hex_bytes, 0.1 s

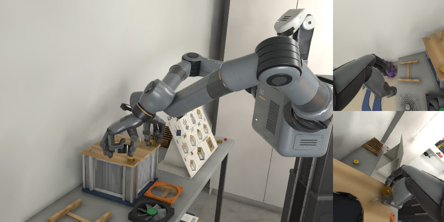R -30 503 1221, 1 100 0, 56 0 83, 34, tips 17 21 124, 26 72 125, 6 72 125, -13 40 67. L -118 414 896, 0 100 0, 100 0 9, 44, tips 17 -16 124, 26 -77 125, 6 -77 124, -13 -40 67. Base. Camera 697, 2 29 96, 100 -6 0

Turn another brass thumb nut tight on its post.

8008008007FF7FF80DBC380080D8008007F18008007F0800800800800800800800800800800897800800800800800800800800800800800800800800800
